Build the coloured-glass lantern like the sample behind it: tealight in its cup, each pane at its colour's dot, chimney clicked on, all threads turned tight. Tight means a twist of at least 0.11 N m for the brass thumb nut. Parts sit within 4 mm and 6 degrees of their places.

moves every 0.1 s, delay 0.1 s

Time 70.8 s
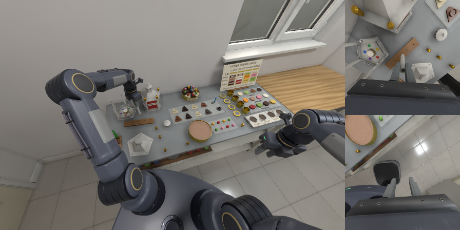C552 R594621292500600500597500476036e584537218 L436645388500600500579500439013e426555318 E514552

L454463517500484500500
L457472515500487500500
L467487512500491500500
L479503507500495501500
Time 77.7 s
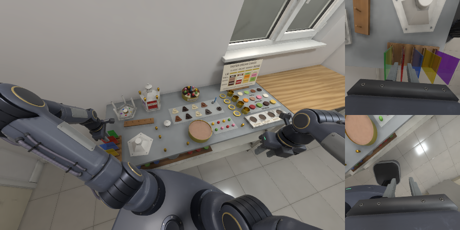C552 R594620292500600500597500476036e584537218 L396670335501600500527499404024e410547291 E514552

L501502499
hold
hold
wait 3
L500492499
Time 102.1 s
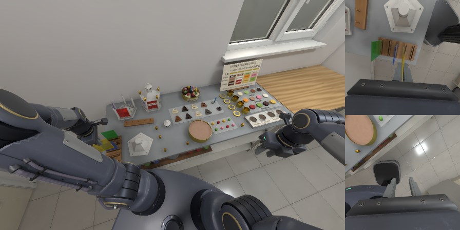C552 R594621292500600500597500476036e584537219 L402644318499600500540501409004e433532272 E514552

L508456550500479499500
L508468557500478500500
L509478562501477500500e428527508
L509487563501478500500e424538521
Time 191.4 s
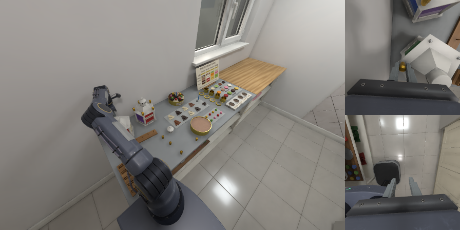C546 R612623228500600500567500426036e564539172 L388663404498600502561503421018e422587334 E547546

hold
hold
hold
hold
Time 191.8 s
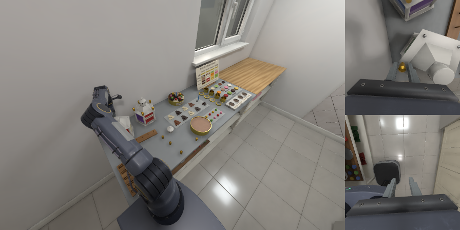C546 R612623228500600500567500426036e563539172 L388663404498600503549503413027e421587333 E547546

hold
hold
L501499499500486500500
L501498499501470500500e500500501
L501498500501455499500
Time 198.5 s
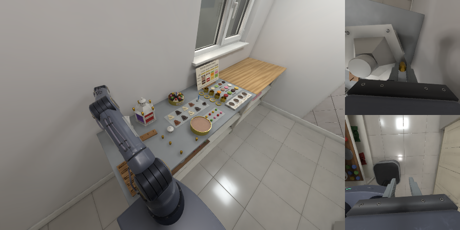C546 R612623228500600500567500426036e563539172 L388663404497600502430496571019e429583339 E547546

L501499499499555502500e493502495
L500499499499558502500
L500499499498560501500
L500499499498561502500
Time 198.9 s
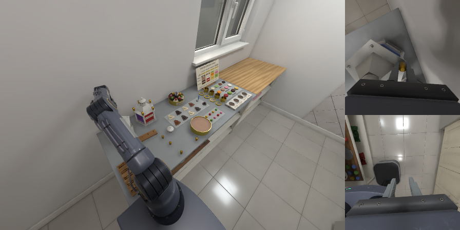C546 R612622228500600500567500426036e563539172 L388662404497600503491497599018e427583337 E547546

L501499499498561502500
L501499499499561502500
L501499499498561501500e493505495
L501499499498561502500
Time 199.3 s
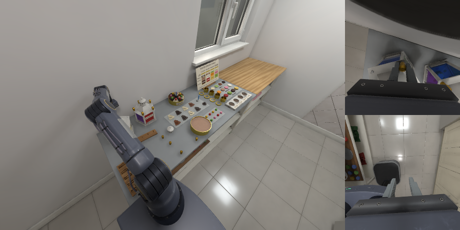C546 R612622228500600500567500426036e563539172 L388663404498600503569500572018e425584336 E547546

L501499499498561502500
L501499500499560502500
L501499500498561502500
L501499500498561502500
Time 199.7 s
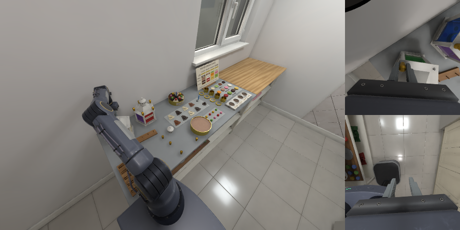C546 R612623228500600500567500426036e563539172 L388663404498600503600502507018e423586334 E547546

L501499500499559502500
L501499500499552502500e495504496
L501499500499540502510
L501499499500524501509
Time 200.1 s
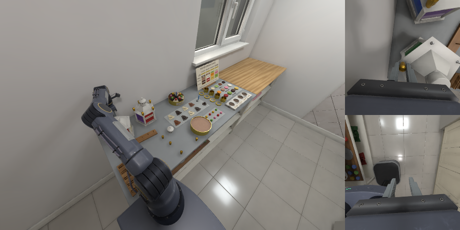C546 R612623228500600500567500426036e563539172 L388663404498600502566503425018e422587333 E547546

hold
hold
hold
hold
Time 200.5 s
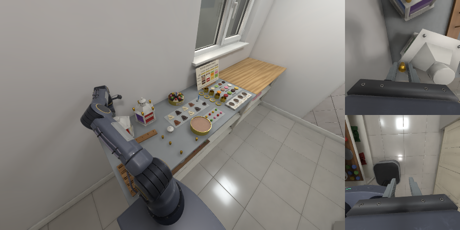C546 R612623228500600500567500426036e563539172 L388663404498600503549503413027e421588333 E547546

hold
hold
L501499499500486500500
L501499499501470499500
L501499500502455499500
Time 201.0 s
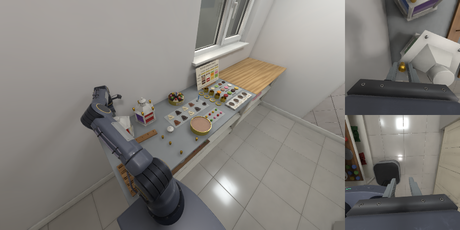C546 R612623228500600500567500426036e563539172 L388663404498600502559503419027e421588333 E547546

L500499499502445499500
L501498499501441498500
L501499499502440498500e503498504
L500499499502439498500
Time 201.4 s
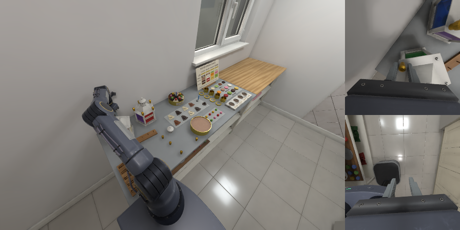C546 R612623228500600500567500426036e563539172 L388663404498600503599503483027e423586334 E547546

L500499499502440499500
L501498499502440498500
L501498499502440498500e503498503
L500499499501440498500
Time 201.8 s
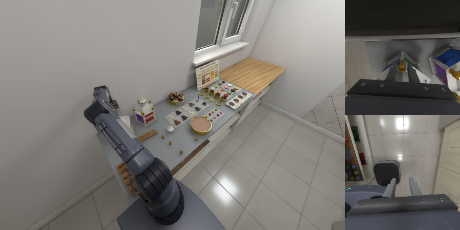C546 R612623228500600500567500426036e563539172 L388663404498600503578500563027e425584335 E547546

L500499499501439498500
L501499499502440499500
L501498499502439499500
L501499499502439498500e503498502
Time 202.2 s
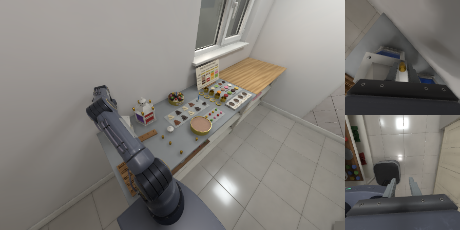C546 R612622228500600500567500426036e563539172 L388663404498600503515498599027e427583337 E547546

L500499499502441498483
L500499499501449499500
L501499499501462499500
L501499499501491500500
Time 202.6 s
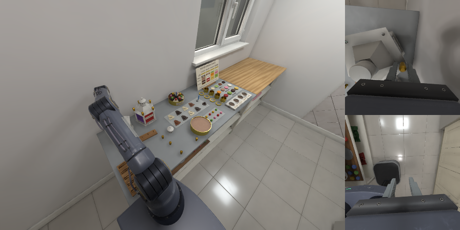C546 R612623228500600500567500426036e563539172 L388663404498600502433497574027e429583338 E547546

L500499499500520501500
L501498499499543501500
L501498499498555502500
L500498499498560502492e493504495
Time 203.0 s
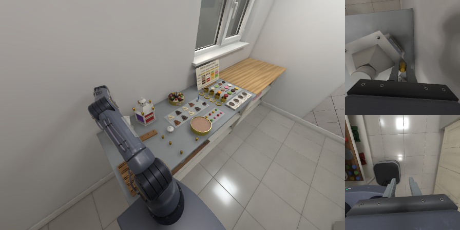C546 R612623228500600500567500426036e563539172 L388663404498600503461497592018e429583338 E547546

L500498499499560502500
L500498499499560501500
L500498499499561502500
L501498499499561502500
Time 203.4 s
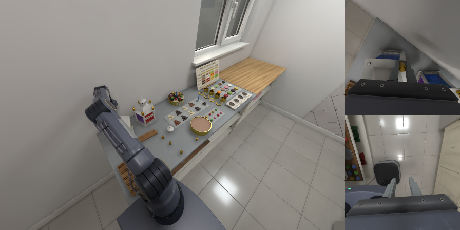C546 R612623228500600500567500426036e563539172 L388663404498600503542498591018e426584336 E547546

L501498499498561502500
L501498499498561502500e494505497
L501498499498561502500
L501498499498560502500
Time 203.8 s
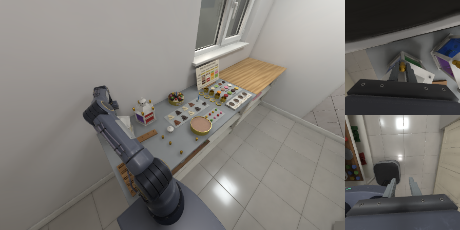C546 R612623228500600500567500426036e563539172 L388663404498600503596501528018e424585335 E547546

L500498499498561503500
L501498499499561503500
L501498499499560502500
L500499499499552502500e495505497
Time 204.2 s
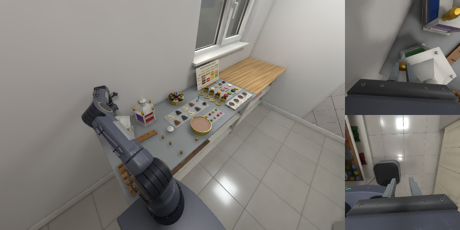C546 R612623228500600500567500426036e563539172 L388663404498600503584503446019e422586334 E547546

L500499499499541502500
L501499499500524502500
hold
L502499498
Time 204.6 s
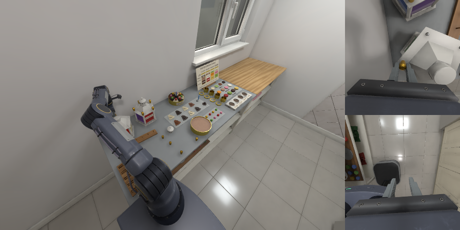C546 R612622228500600500567500426036e564539172 L388663404498600503550504413018e421588333 E547546

hold
hold
hold
L501499499
hold
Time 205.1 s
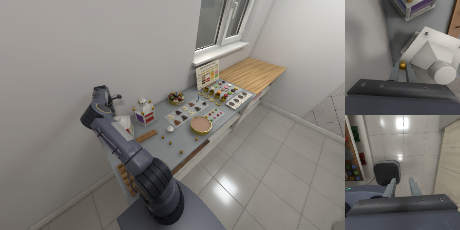C546 R612622228500600500567500426036e563539172 L388663404498600503549504413018e421587333 E547546

hold
hold
L501499499500500500513
hold
hold
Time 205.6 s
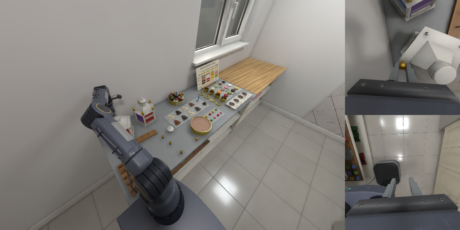C546 R612622228500600500567500426036e563539172 L388663404498600503549503413018e421588333 E547546

L501498498
hold
hold
L500499499
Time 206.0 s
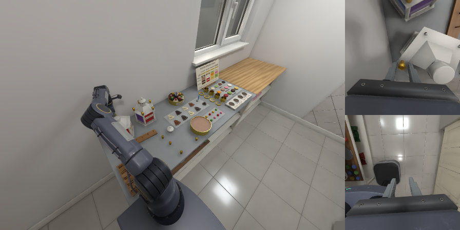C546 R612623228500600500567500426036e563539172 L388662404498600503549503413031e421588333 E547546

L500494499
L501485499500500500509
L502470499500499500500
L506458498
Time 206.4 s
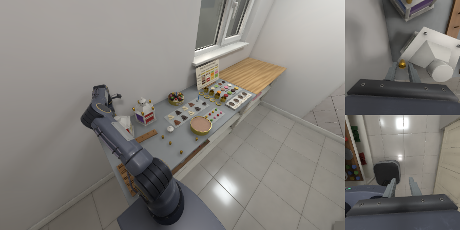C546 R612622228500600500568500426036e563539172 L388660404498600503549503413031e421587333 E547546

L519456494500497500500
L534464489500496500500
L549483484500494500500
L557502482500493500500e514463479
